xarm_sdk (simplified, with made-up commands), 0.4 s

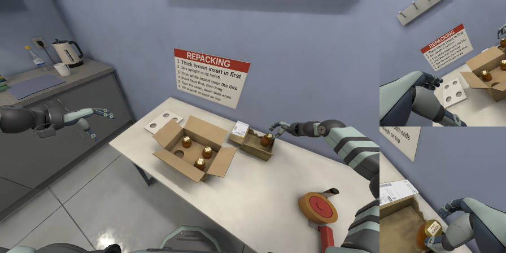R 619 -444 104, 10 35 -93, 96 -27 0, 52, tips 13 7 105, 20 71 105, 6 72 106, -8 34 55. L 449 337 300, 10 -42 -90, -91 33 -25, 81, tips 13 10 103, 18 -89 104, 3 -89 105, -11 -90 102. Base. Head 2 46. Camera 134 3 645, 69 3 -72, 4 -100 0
right.set_servo_cartesian([619.3, -444.2, 103.6, 179.9, -21.0, 74.4])
right.set_gripper_position(548)
right.move_thumb(12.6, 7.0, 104.7)
right.move_index(20.2, 71.4, 105.4)
right.move_middle(5.8, 71.7, 105.8)
right.move_ring(-8.2, 34.0, 55.2)
left.set_servo_cartesian([449.4, 337.1, 300.1, -164.3, -20.1, -115.3])
left.set_gripper_position(850)
left.move_thumb(12.6, 10.3, 103.3)
left.move_index(17.8, -89.0, 104.3)
left.move_middle(3.4, -89.5, 105.3)
left.move_ring(-10.6, -90.1, 102.1)
base.move(0.0, 0.0, 0.0)
head.move(2.2, 46.0)

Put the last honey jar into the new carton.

right.set_servo_cartesian([619.9, -442.6, 82.4, 180.1, -21.0, 74.3])
right.set_gripper_position(550)
right.move_thumb(12.7, 6.7, 104.7)
right.move_index(20.2, 71.1, 105.4)
right.move_middle(5.7, 71.4, 105.8)
right.move_ring(-8.3, 34.0, 55.0)
left.set_servo_cartesian([449.4, 337.1, 300.2, -164.3, -20.1, -115.2])
base.move(0.0, 0.1, 0.0)
head.move(2.3, 46.0)
